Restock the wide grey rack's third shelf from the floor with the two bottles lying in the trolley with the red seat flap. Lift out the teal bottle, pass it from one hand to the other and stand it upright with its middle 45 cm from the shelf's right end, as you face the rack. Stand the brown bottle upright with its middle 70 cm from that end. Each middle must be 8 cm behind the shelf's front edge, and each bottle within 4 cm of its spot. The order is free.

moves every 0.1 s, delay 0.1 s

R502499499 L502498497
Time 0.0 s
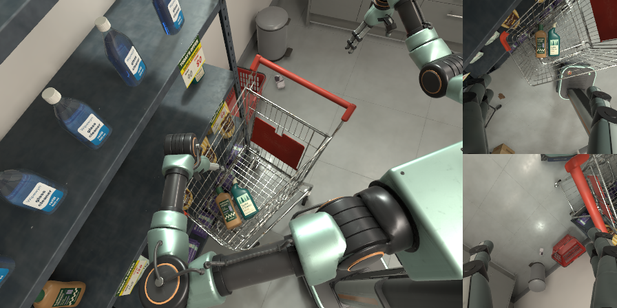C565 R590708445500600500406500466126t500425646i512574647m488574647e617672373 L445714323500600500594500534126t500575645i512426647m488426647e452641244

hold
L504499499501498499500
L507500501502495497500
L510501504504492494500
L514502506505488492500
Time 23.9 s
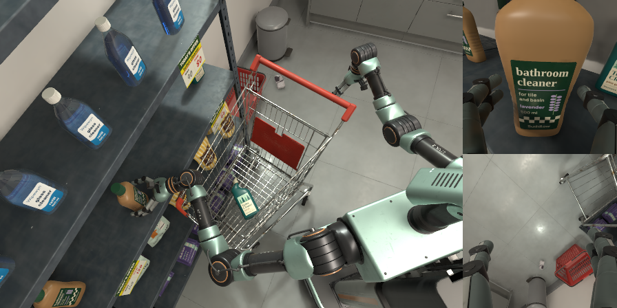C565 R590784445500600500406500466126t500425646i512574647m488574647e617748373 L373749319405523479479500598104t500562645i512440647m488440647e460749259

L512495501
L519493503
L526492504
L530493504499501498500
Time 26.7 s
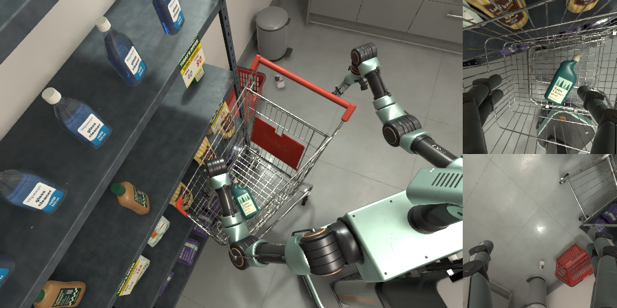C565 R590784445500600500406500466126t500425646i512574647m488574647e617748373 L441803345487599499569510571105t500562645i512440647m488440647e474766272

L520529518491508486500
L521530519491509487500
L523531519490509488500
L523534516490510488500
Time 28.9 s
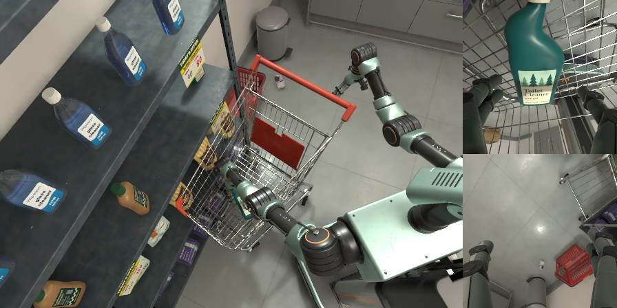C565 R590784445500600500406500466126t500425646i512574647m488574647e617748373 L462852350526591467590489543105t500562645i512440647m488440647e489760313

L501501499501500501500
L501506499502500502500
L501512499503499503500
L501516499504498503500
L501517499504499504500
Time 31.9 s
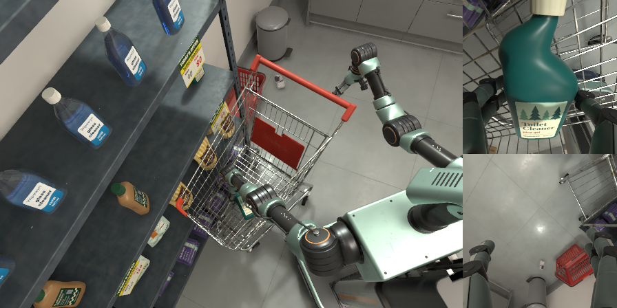C565 R590784445500600500406500466122t500430646i512569647m488569647e617748373 L462865350518596477590493543083t500551646i512451647m488451647e490758315

Rt500502500i500500501m500500501 L496484506e500506493
Rt500508502i500494501m500494501 L495477509e499505494
Rt500500499i500497499m500497499 L495469511501501499500e498503495
Rt500501499i500499499m500499499 L497463514501502498500e498502495
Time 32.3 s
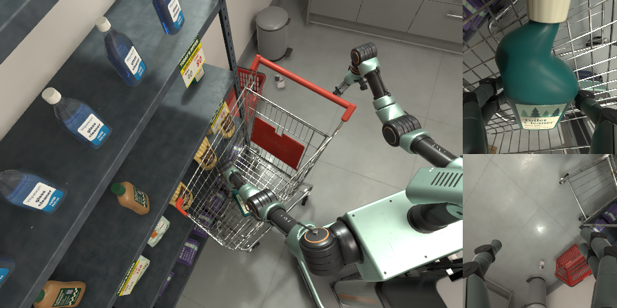C565 R590784445500600500406500466105t500439647i512561648m488561648e617748373 L460860354518596478590493543083t500551646i512451647m488452647e491762312

Rt500499499i500502499m500502499 L501458516502503496500
Rt500511501i500493501m500493501 L506454517504505494500
Rt500501500i500499500m500499500 L509446518506506493500
Rt500505500i500496500m500496500 L511444514507507492500
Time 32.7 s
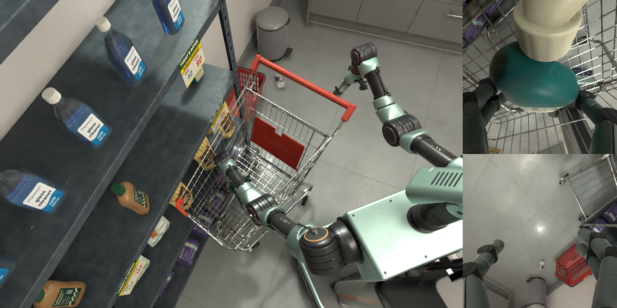C565 R590784445500600500406500466097t500443646i512558647m488558647e617748373 L460843361522596481592486537083t500551646i512451646m488452647e490764308

Rt500495499i500503499m500503499 L511443510509507491500
L509444504512506491500
L509444498514506491500
L510444493515506491500
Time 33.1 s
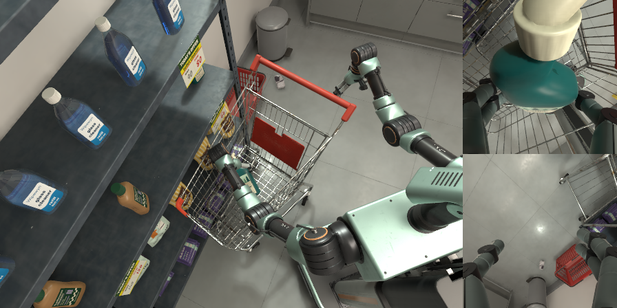C565 R590784445500600500406500466102t500440646i512559647m488559647e617748373 L465821365531595494592471525083t500551646i512451646m488452647e488767301

L512445490515506491500
R501500498 L514446488514506491500
R500504496499501501500 L517446487513506491500
R498509493497503502500 L520445486512507492500
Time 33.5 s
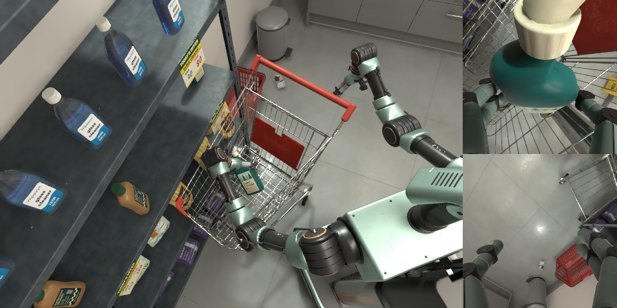C565 R590784444500600500406500466103t500439646i512560647m488560647e617748373 L470799361542590510590457509083t500551646i512451646m488452647e480768287

R497515489494506503500 L522444487510507492500
R495522484492508503500 L523446488509507493500
R494529480490510504500 L523447489508507493500
R492532476488511505500 L526449488508507494500
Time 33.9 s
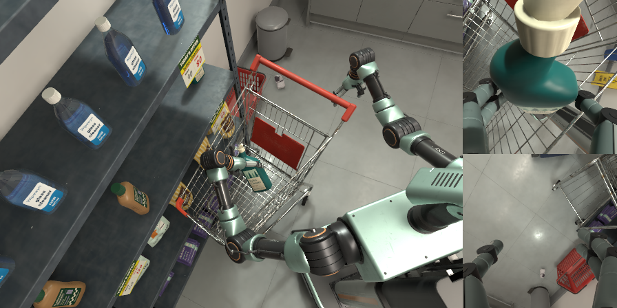C565 R588792439496599490403494475103t500439646i512560647m488560647e617749372 L479778356551584518586450493083t500551646i512451646m488452647e471763277

R492532473487512505500 L529450487509507494500
R492532470487513505500 L534454484509508494500
R493530469487513505500 L537460481508509494500
R494529467487513505500 L541468479508509494500
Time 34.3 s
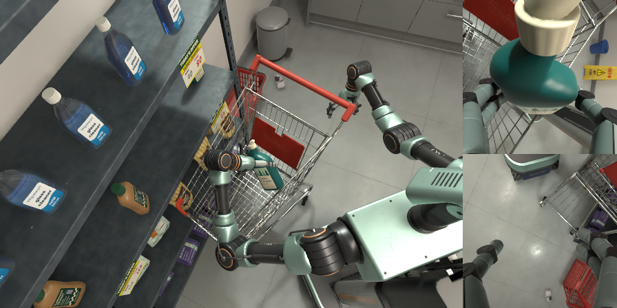C565 R584805428487596474401485494103t500439646i512560647m488560647e619755369 L492759351558578522581446477083t500551646i512451646m488452647e465755271

R494528466487512505500 L545479478508509493500
R495528465487512505500 L547492478508509493500
R495528464486512505500 L548503477509509494500
R496527463486513504500 L547514478510508494500
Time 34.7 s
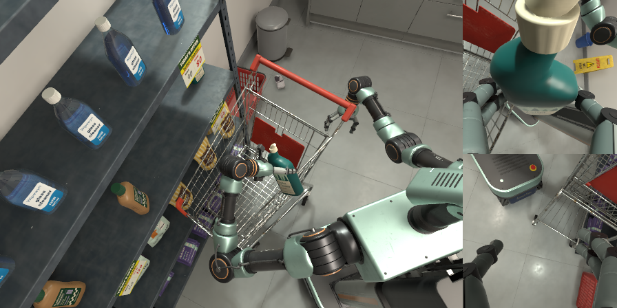C565 R581817414475588460403480515103t500439646i512560647m488560647e622763363 L511753342567571522573444460083t500551646i512451646m488452647e461750262

R495526463486513504500 L545523479511507494500
R495527462486513505500 L542530481514506494500
R495528462486513505500 L540535483516506494500
R496527462487512505500 L535538486517505495500
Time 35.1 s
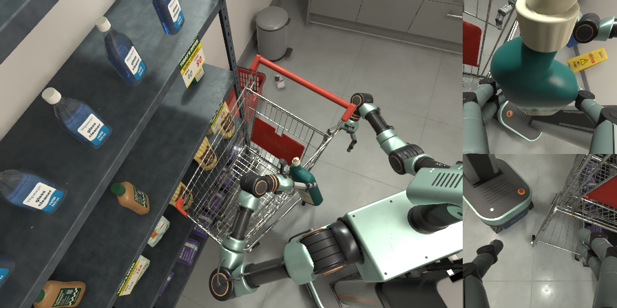C565 R579828398462577449409480537103t500439646i512560647m488560647e626771355 L529764334574562526564448444083t500551646i512451646m488452647e462747247

R496527463487512505500 L532540490518503495500
R495527463486513505500 L527542492518502497500
R495526463487513504500 L523544495517501498500
R495527462487513504500 L519548498516500499500
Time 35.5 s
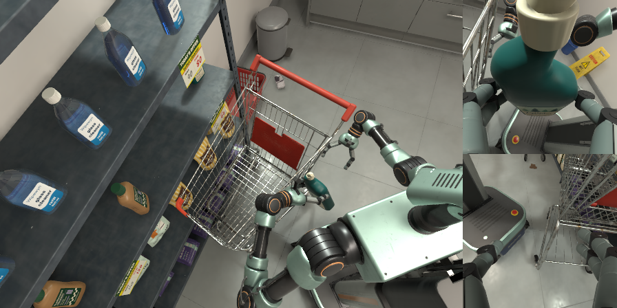C565 R576839383448564443419483556103t500439646i512560647m488560647e631778345 L542781331578550537559461429083t500551646i512451646m488452647e481763233

R494526462487512505500 L516549500514500499500
R495526462486512505500 L514550502513500500500
R495525461487512504500 L513552505514500500500
R496521467489511503500 L512549508514500500500
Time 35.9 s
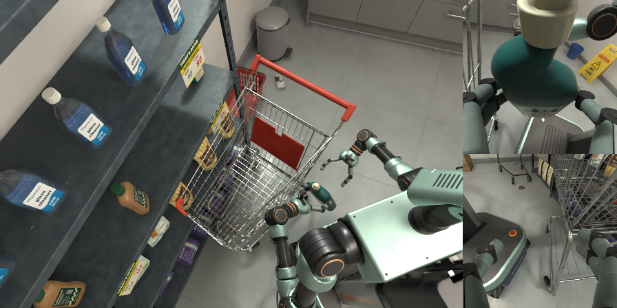C565 R574850367435549442431492572103t500439646i512560647m488560647e634783336 L548802332578541547559476423083t500551646i512451646m488452647e514776226

R496518472491509503500 L511549509514500501500
R497513479493507502500 L510544510513500501500
R499508485495505501500 L509539510512500501500
R500504492 L507529508510500501500
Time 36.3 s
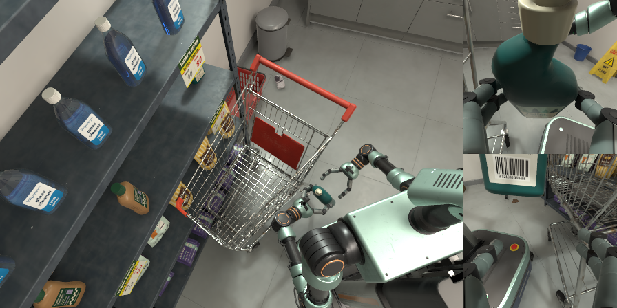C565 R573857357426540445440499580103t500439646i512560647m488560647e636785329 L553822336578532554559492420083t500551646i512451647m488452647e530780231

L505518505506500501500
R500499499500500500500 L503509502503499500500
hold
L500499499501500500500
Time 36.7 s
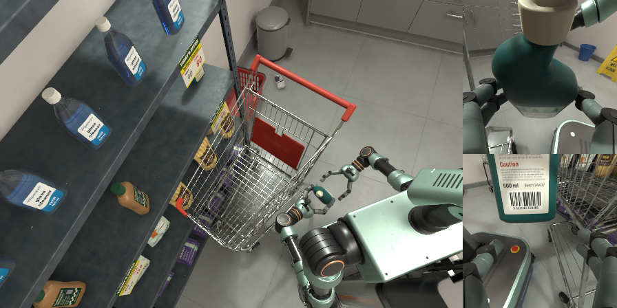C565 R573858356426539446441500581103t500439646i512560647m488560647e636786328 L554830338577528557559499420083t500551646i512451647m488452647e534782236

hold
L500498499
hold
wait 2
R500498499 L499499500
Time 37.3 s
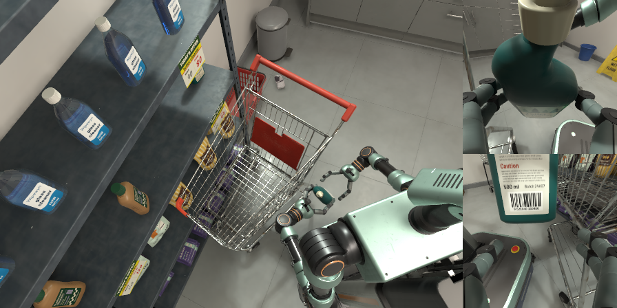C565 R573857356426539446441500581103t500439646i512560647m488560647e636786328 L554830338578528557559499419083t500551646i512451647m488452647e534782236

hold
hold
hold
hold
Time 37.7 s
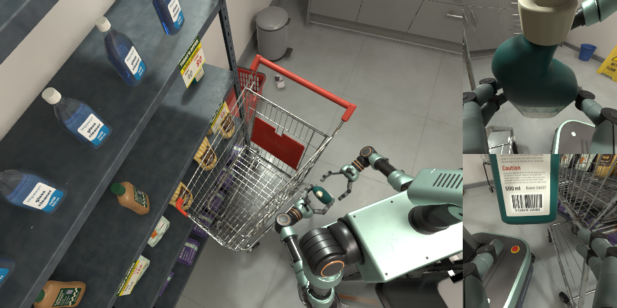C565 R573857356426539446441500581103t500439646i512560647m488560647e636786327 L554830339578528557559499419083t500551646i512451647m488452647e533783236

R500501499 L500500499
R500504499e500505500 L500503499e500505500
R500508499e501510499 L500508499e500510500
R501512500e501515499 L500511499e500515499
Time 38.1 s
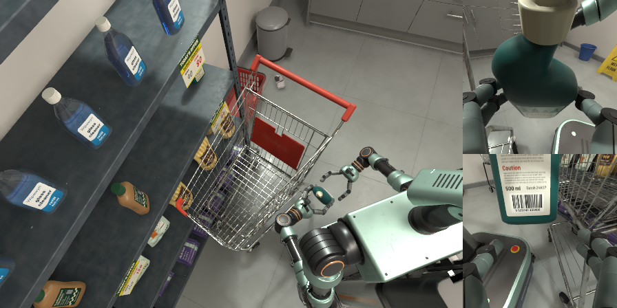C565 R573859355426539446441500581103t500439646i512560647m488560647e636786328 L554831338578528557559499419083t500551646i512451647m488452647e533783237

R501516500e501517500 L500514499e500517500
R500520500e500520500 L500518500e500520500
R500523499e499522501 L500522500e500522501
R500525499e499521503 L501525499e500523501
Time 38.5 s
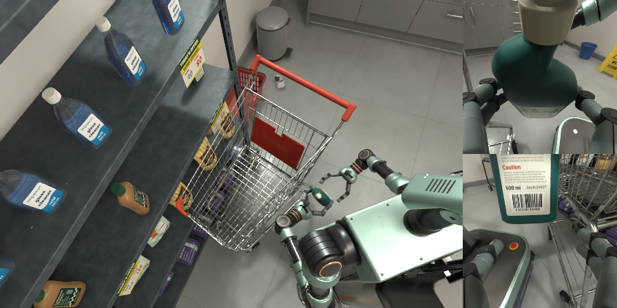C565 R573866355426539446441500581103t500439646i512560647m488560647e636793328 L554839339577528557559499419083t500551646i512451647m488452647e533790236

R500526500e499521504 L501525499e500523501
R500523500e499521503 L500522499e500522501
R500522499e500522501 L500521499e499522500
R500520499e500522499 L500519499e500521500
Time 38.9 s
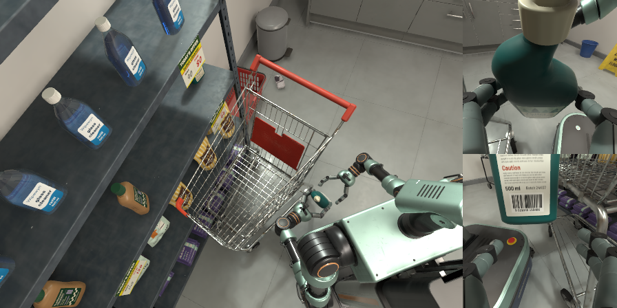C565 R573877355426539446441500581103t500439646i512560647m488560647e635802329 L554849338578528557559499419083t500551646i512451647m488452647e534800237

R500521499e500522500 L500520499e500522500
R501522500e500522501 L500521500e500522500
R500521500e500522500 L500520500e500522500
R500520500e500522500 L500519500e500521500
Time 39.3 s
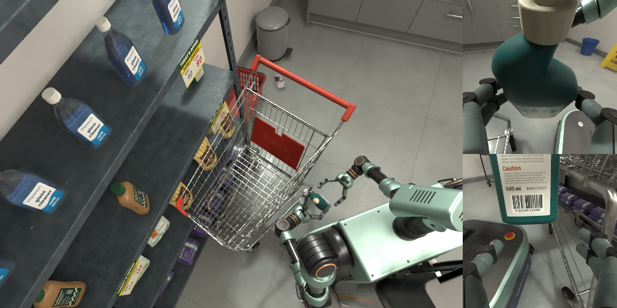C565 R573886355426539446441500581103t500439646i512560647m488560647e635811329 L554859338577528557559499419083t500551646i512451647m488452647e533809237

R500520499e500522499 L500519499e500521499
R501522499e500522501 L500521499e500522500
R500521500e500521500 L500520499e500521500
R500520500e500522500 L500519499e500522500
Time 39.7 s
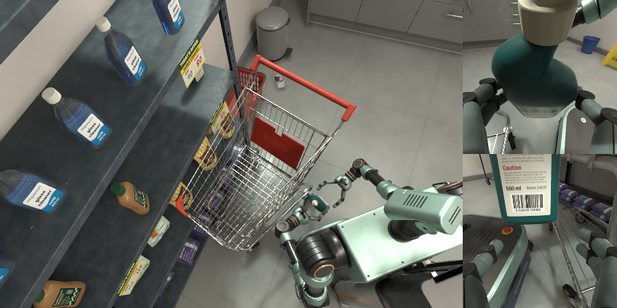C565 R573895355426539446441500581103t500439646i512560647m488560647e635820329 L554868338578528557559499419083t500551646i512451647m488452647e533818237

R500520500e501522499 L500518499e500522499
R501522499e500522500 L500520499e500522500
R500521499e500522500 L500521499e500522500
R500520500e500522499 L500520500e500521500
